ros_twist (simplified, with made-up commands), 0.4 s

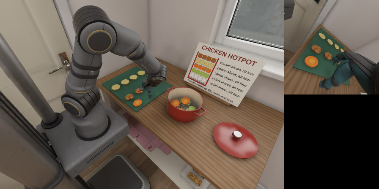R 382 -6 102, 0 -1 -100, 38 92 0, 62, tips 13 2 105, 18 76 106, 3 77 106. Base. Camera -33 -431 625, 49 56 -67, 72 -69 -4

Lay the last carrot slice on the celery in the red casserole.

twist: {linear: {x: -0.062, y: 0.089, z: -0.078}, angular: {x: 0.01, y: -0.01, z: 0.30}}
gripper: {position: 0.062}
thumb: {thumb_x: 0.000, thumb_y: 0.000, thumb_z: 0.000}
index: {index_x: 0.000, index_y: 0.000, index_z: 0.000}
middle: {middle_x: 0.000, middle_y: 0.000, middle_z: 0.000}
cmd_vel: {linear: {x: 0.000, y: 0.000}, angular: {z: 0.000}}
